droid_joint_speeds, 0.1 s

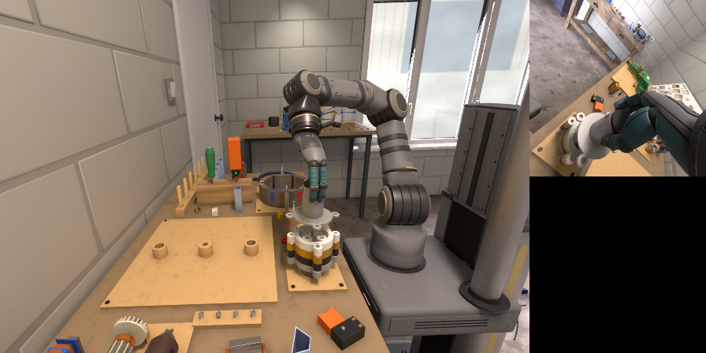R joints -83 -34 -51 107 4 74 -57, 319 139 182, 0 -1 -100, 2 100 -1, 34, tips 12 15 104, 19 62 105, 4 62 105. Torso joints 427. Base. Camera 418 614 383, -1 -94 -33, -100 2 -3

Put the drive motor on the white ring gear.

[-0.01, 0.03, -0.04, 0.01, 0.02, -0.03, -0.03, 0.76, 0.000, 0.000, 0.000, 0.000, 0.000, 0.000, 0.000, 0.000, 0.000, 0.000, 0.000, 0.000, 0.00]
